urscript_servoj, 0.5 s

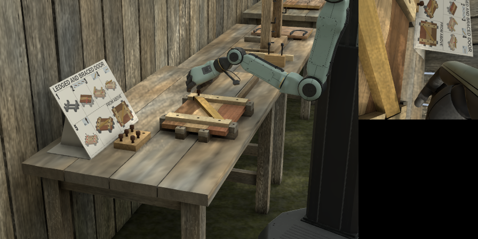R joints 77 3 109 8 -56 -67, 217 -570 102, -30 -65 -70, 90 -44 2, 15, tips 13 32 148, 20 80 151, 8 52 89, -13 48 80. Torso joints 670. Base. Camera 2073 911 870, -71 -60 -36, -64 77 -1
servoj([1.3379, 0.0560, 1.9012, 0.1335, -0.9737, -1.1742])
rq_move(222)
set_thumb([0.013, 0.032, 0.148])
set_index([0.020, 0.080, 0.151])
set_middle([0.008, 0.052, 0.089])
set_ring([-0.013, 0.048, 0.080])
set_torso([0.670])
set_base([0.000, 0.000, 0.0000])

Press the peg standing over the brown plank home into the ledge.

servoj([1.3333, 0.0439, 1.8493, 0.1387, -0.9158, -1.1766])
rq_move(224)
set_thumb([0.026, 0.033, 0.149])
set_index([0.020, 0.081, 0.151])
set_middle([0.008, 0.053, 0.088])
set_base([0.000, 0.000, 0.0006])
